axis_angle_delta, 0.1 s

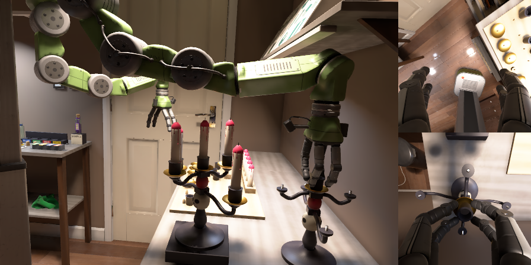R 456 -639 1010, 0 0 -100, 69 73 0, 23, tips 18 -19 147, 18 19 146, -18 19 147, -18 -19 146. L 546 180 1011, 0 0 -100, 17 -99 0, 126, tips 18 74 147, 18 -74 147, -18 -74 147, -18 74 147. Base. Camera -173 -928 1217, 65 74 -17, 76 -65 4

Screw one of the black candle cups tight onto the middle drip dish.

right position: 0.0 0.0 0.0; rotation: -0.01 0.00 1.00 31.8; gripper: 2.2; thumb: 0.0 0.0 0.0; index: 0.0 0.1 0.0; middle: 0.0 0.0 0.0; ring: 0.0 0.0 0.0
left position: 0.0 0.0 0.0; rotation: -0.71 -0.71 0.00 0.1
base: 0.0 0.0 0.0
